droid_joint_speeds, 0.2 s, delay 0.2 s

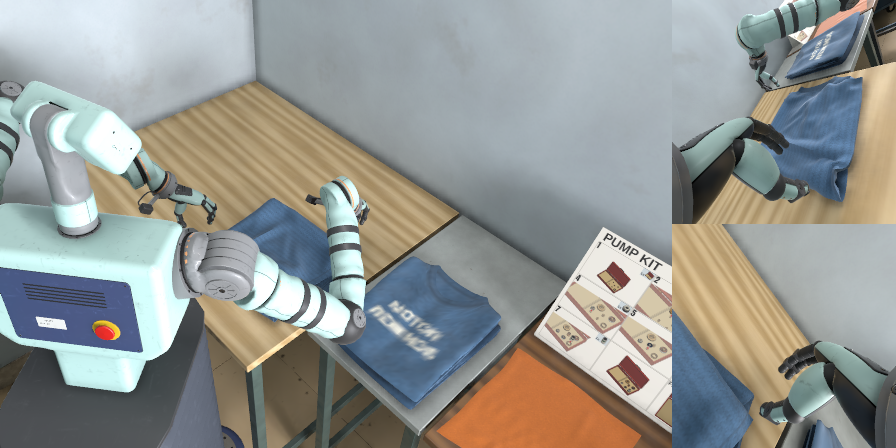R joints 13 45 8 111 59 -106 70, 468 -442 101, 0 0 -100, 88 -47 0, 44, tips 13 11 104, 18 67 105, 4 68 105. L joints 103 38 -99 119 63 -41 69, 368 -71 153, 2 -4 -100, -38 92 -5, 48, tips 13 -9 104, 18 -69 105, 3 -70 105. Torso joints 260. Base. Camera -645 -474 1174, 72 5 -69, 11 -99 5

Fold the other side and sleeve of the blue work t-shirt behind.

[-0.05, 0.00, 0.03, 0.00, -0.01, 0.04, -0.01, 0.46, 0.000, 0.000, 0.000, 0.000, 0.000, 0.000, 0.000, 0.000, 0.000, 0.00, 0.00, 0.00, 0.00, 0.00, 0.00, 0.00, 0.40, 0.000, 0.000, 0.000, 0.000, 0.000, 0.000, 0.000, 0.000, 0.000, 0.000, 0.000, 0.000, 0.00]
